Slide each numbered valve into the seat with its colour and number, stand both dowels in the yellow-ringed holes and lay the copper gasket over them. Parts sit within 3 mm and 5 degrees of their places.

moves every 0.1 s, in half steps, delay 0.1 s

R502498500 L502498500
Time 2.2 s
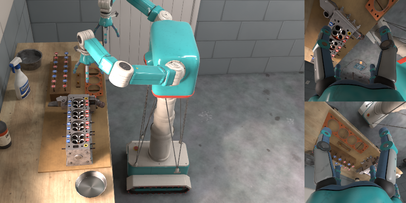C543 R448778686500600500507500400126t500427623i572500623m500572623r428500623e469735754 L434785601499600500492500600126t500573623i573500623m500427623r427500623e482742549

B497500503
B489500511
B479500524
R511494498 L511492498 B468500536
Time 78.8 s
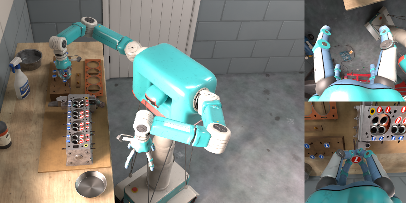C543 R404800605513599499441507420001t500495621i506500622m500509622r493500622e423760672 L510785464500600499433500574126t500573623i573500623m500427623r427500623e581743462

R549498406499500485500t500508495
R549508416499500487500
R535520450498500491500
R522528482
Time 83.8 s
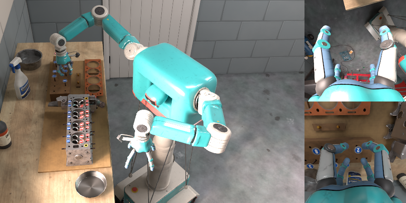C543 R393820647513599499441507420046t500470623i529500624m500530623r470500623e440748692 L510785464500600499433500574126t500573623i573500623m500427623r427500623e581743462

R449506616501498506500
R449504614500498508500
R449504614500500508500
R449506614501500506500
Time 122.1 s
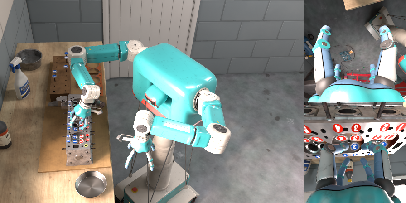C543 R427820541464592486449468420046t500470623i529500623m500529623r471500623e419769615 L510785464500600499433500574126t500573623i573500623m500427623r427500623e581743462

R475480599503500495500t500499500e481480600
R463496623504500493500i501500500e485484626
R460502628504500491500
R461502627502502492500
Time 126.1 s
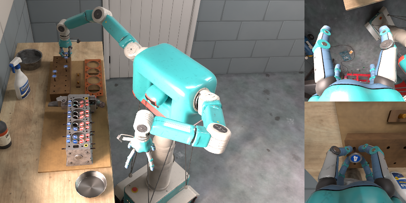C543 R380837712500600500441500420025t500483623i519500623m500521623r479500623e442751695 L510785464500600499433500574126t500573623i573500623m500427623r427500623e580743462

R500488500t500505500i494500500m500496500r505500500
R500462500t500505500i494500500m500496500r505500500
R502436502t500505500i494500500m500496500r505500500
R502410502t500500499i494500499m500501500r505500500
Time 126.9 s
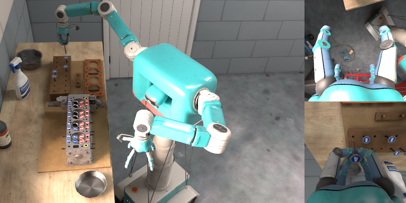C543 R380809709499600500441500420017t500487623i508500624m500518623r488500624e450744698 L510785465500600499433500574126t500573623i573500623m500427623r427500623e580743462

R527458395497500505500t500513493i483500488m500481490r517500489e541482517
R530482382496500507500t500516490i479500483m500477485r522500484e533482509
R530492378496500507500t500513492i481500486m500481488r519500487
R533494376496500507500m500483489
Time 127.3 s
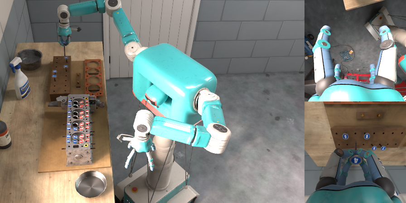C543 R386801686494600499441496419005t500493621i504500620m500511620r493500621e458739701 L510785465500600499433500574126t500573623i573500623m500427623r427500623e580743462

R532494378496500507500
R532496378496500507500
R530496378496500507500
R530496378496500507500
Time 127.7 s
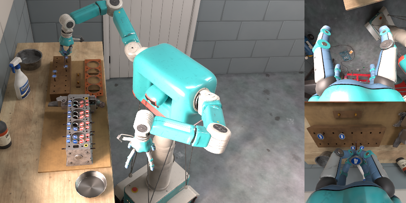C543 R392801659488599497442491419005t500493621i503500620m500511620r493500621e459737700 L510785465500600499433500574126t500573623i573500623m500427623r427500623e580744462

R525496401
R514496452498500502500
hold
hold
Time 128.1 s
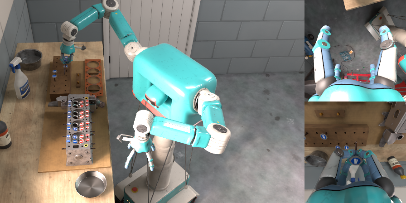C543 R396800642485599496442488419005t500493621i503500620m500511620r493500621e453740698 L510785464500600499433500574126t500573623i573500623m500427623r427500623e580744462

R502498500500500500500t500507496i489500493m500489494r512500493
Rt500500499i499500499m500498500r502500499
R504498489t500498501i502500501m500501501r499500500
R511496468500500502500t500498500
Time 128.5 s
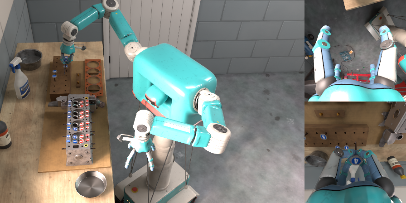C543 R396800642485599496442488419008t500491621i504500621m500513621r492500621e453740698 L510785464500600499433500574126t500573623i573500623m500427623r427500623e581744462

R520494437499500506500
R528494406499500506500
R535494387497500505500t500506497i492500495m500491495r509500495
R537494383496500507500t500512494i484500489m500483490r517500490
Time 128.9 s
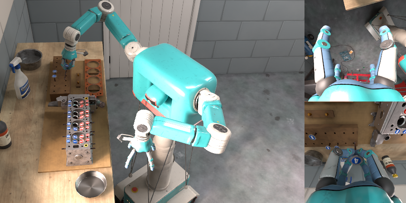C543 R401800626482598495443485419011t500489621i505500621m500514622r491500621e446743694 L510785465499600499433500574126t500573623i573500623m500427623r427500623e580744462

R540494388496500507500t500514492i482500486m500480488r519500487
R542494392496500507500t500507496i490500493m500488494r511500493
R541496396496500507500t500499500i501500500m500498500r501500500e433534410
R542494401498498508500t500497501i503500502m500500501r499500501
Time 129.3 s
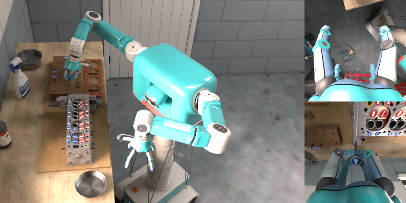C543 R410799601476597493444480420007t500492621i503500620m500512621r493500620e429753680 L510785465499600499433500574126t500573623i573500623m500427623r427500623e581744462

R543494405499498506500i502500501
R543496407497500505500m500499499
R542496409497500505500t500505497i493500495m500491495r508500495
R543494413497500505500t500512493i485500489m500483489r517500489
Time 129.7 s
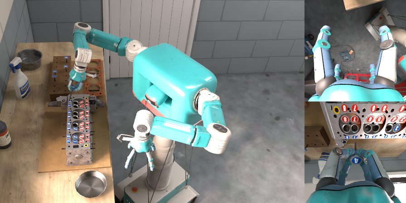C543 R418799580471595491446476420011t500489622i505500621m500514622r491500622e418758657 L510785464500600499433500574126t500573623i573500623m500427623r427500623e581743462

R542494417497500505500t500514492i482500487m500480488r519500487
R542496421499500506500t500506496i491500494m500488493r511500493e498498403
R542498421499500506500t500499501i500500501m500498500r501500500e508476408
R539502422497500505500t500497501i503500502m500501500r500500501e512480415
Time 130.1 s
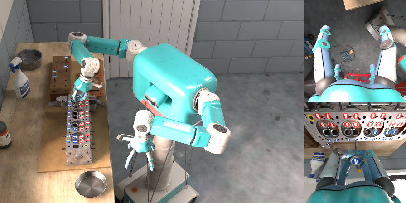C543 R427799561467594490447473420007t500492620i503500619m500512621r493500620e416760634 L510785464500600499433500574126t500573623i573500623m500427623r427500623e581744462

R528512434497498505500e511500431
R510530461m500499499e504520462
R497532483t500505497i493500496m500491496r508500495e501516486
R497518497t500512493i485500489m500483490r516500489e498512500
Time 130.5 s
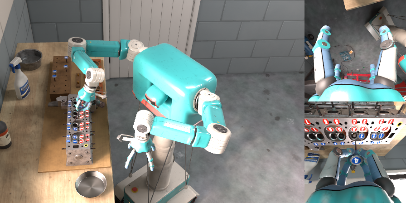C543 R431803549465593489448470420012t500489621i505500621m500514622r491500622e418759620 L510785464500600499433500574126t500573623i573500623m500427623r427500623e581743462

Rt500514492i482500487m500480488r519500487e500504500
Rt500506497i490500494m500488494r511500494
Rt500499501i500500501m500498500r501500500
Rt500497501i503500501m500500501r499500500
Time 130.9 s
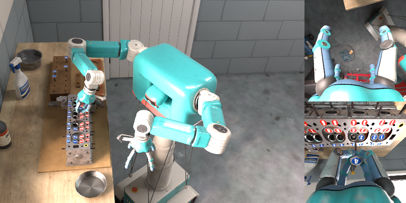C543 R431805549465593488448470420007t500492620i503500620m500512621r493500621e418760619 L510785464500600499433500574126t500573623i573500623m500427623r427500623e580744462

Ri502500501
Rm500499499
Rt500505498i494500497m500492496r507500497
Rt500511494i486500490m500484490r516500490
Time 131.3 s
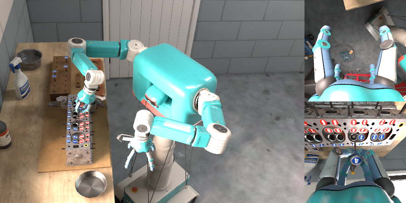C543 R431805549465593488448470420012t500489621i505500621m500514622r491500621e418760620 L510785464500600499433500574126t500573623i573500623m500427623r427500623e580744462

Rt500513492i482500487m500480487r519500487
R502502502502502500500t500506497i491500494m500489494r510500494
R502510502505502497500t500498501i501500501m500499500r501500500
R500522502507502495500t500497501i502500501m500500501r499500500
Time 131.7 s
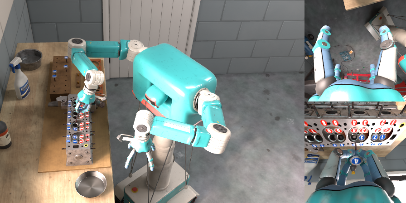C543 R431805549465593490447471420007t500492620i503500620m500512621r493500620e418760619 L510785464500600499433500574126t500573623i573500623m500427623r427500623e580744462

R494532501i502500501
R490540500m500499499
R488542499502500500500t500506497i492500495m500490494r509500495
R488542499t500512493i484500489m500482489r517500490
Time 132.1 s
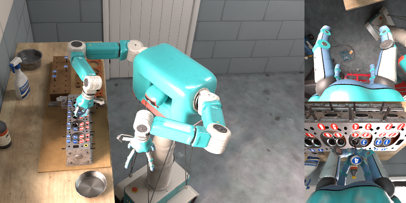C543 R429814549466594493446475419011t500489621i505500621m500514622r491500621e418764619 L510785464500600499433500574126t500573623i573500623m500427623r427500623e580744462

R488540499t500513492i482500487m500480488r519500488
R490530500t500506497i491500494m500489494r510500494
R496512501t500498501i501500501m500499500r500500501
Rt500497502i502500502m500500501r499500501
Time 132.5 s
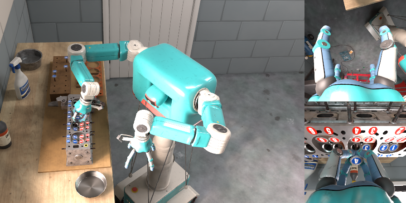C543 R427822549466594494446475419007t500492620i503500620m500512621r493500620e417769619 L510785464500600499433500574126t500573623i573500623m500427623r427500623e580744462

Rt500498501
Rm500499499
Rt500507496i491500494m500489494r510500494
Rt500513492i483500487m500481488r518500488
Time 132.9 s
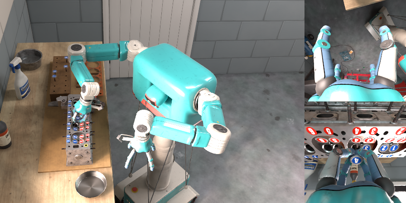C543 R427822549466594493446475419011t500489621i505500621m500514622r491500621e417769619 L510785464500600499433500574126t500573623i573500623m500427623r427500623e580744462

Rt500513492i482500486m500480487r519500487
R502498500t500506497i490500494m500488494r511500494
Rt500498501i500500501m500498500r501500500
Rt500497501i502500501m500501500r499500500
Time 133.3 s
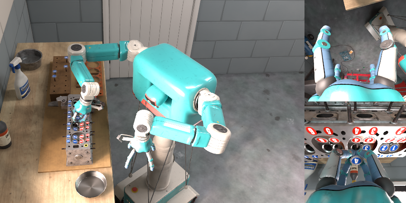C543 R427822549466594493446475419007t500492620i504500620m500512621r493500620e417769619 L510785464500600499433500574126t500573623i573500623m500427623r427500623e580744462

hold
Rm500499499
Rt500505498i493500496m500491496r508500496
Rt500511493i484500489m500482490r516500490
Rt500513492i482500487m500480488r518500488
Rt500506497i490500494m500488494r510500494
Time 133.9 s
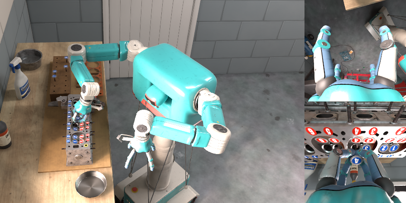C543 R427822549466594493446475419008t500491620i504500620m500513621r493500620e417769619 L510785464500600499433500574126t500573623i573500623m500427623r427500623e580744462

Rt500499501i499500500m500498499r501500500
Rt500497502i502500501m500501500r499500501
Rt500498501m500499500
hold
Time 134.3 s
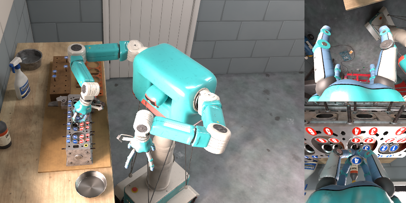C543 R427822549466594493446475419010t500490621i505500621m500514622r492500621e417769619 L510785464500600499433500574126t500573623i573500623m500427623r427500623e580744462

Rt500505497i493500496m500491496r507500496
Rt500512494i484500490m500482490r516500490
Rt500513492i481500487m500480487r518500487
Rt500506496i490500493m500488493r511500493
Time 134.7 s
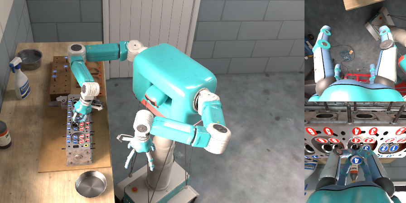C543 R427822549466594493446475419008t500491620i504500620m500513621r493500621e417769619 L510785464500600499433500574126t500573623i573500623m500427623r427500623e580744462

Rt500499500i499500500m500498499r501500499
Rt500497501i502500501m500501500r499500501
Rt500497501i503500501r498500501
R500500502t500491502i511500503m500506501r492500502
R500502502t500483502i522500503m500513501r482500502
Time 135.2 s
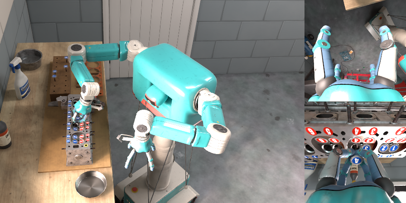C543 R427822549466594493446475419012t500489621i505500621m500514622r492500621e417769619 L510785464500600499433500574126t500573623i573500623m500427623r427500623e580744462

R500502502t500480501i525500502m500516501r479500501
R500502500r483500501
Rt500493500
R500500500
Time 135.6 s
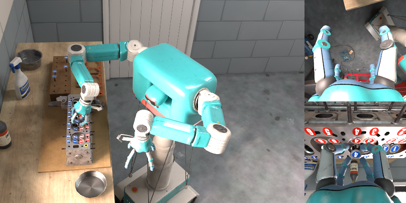C543 R426823549466594493446475419044t500470623i527500624m500528623r473500623e417770619 L510785464500600499433500574126t500573623i573500623m500427623r427500623e580744462

Ri501500500
R501492504t500500501
R504470511t500501501
R498456530498500498500t500501500
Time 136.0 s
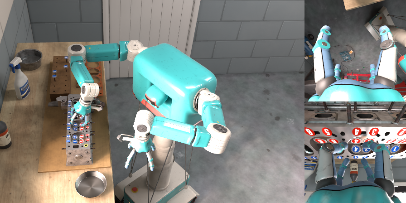C543 R426823549466594494446475419049t500468623i532500624m500531623r469500623e417770619 L510785464500600499433500574126t500573623i573500623m500427623r427500623e580744462

R477468569499500494500
R454486601502502492500
R445496615502502490500e497484626
R445500615502500490500e509480629
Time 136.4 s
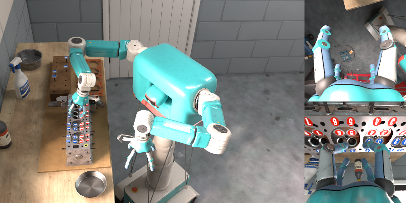C543 R421817562470595494445477420048t500469623i532500623m500531623r469500623e415766634 L510785464500600499433500574126t500573623i573500623m500427623r427500623e580744462

R445502613502500490500e520480625
R443502615502500490500e531478615
R443502615502500490500e540474611
R443502613502500490500e545472596
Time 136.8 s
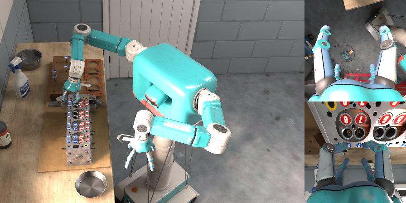C543 R409817587477597495443483419048t500469623i532500623m500531623r469500623e419761662 L510785464500600499433500574126t500573623i573500623m500427623r427500623e580743462

R443502613502500490500
R443502615502500490500
R443504613502500490500
R443506613502500490500
